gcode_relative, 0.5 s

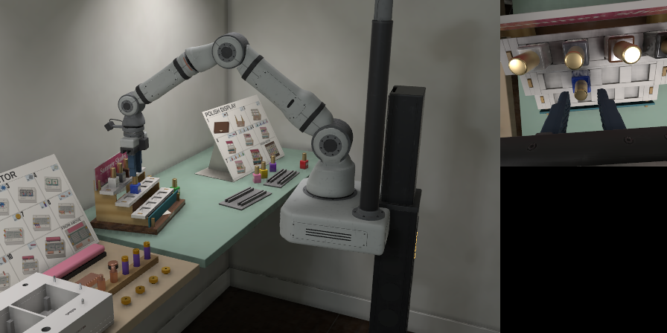R 695 51 170, 0 0 -100, 7 -100 0, 34. Camera -242 1734 807, 29 -90 -31, -95 -31 1

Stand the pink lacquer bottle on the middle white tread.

G91 G1 X-56.5 Y-100.8 Z18.5 A0.0 B-0.2 C5.8 S34.0
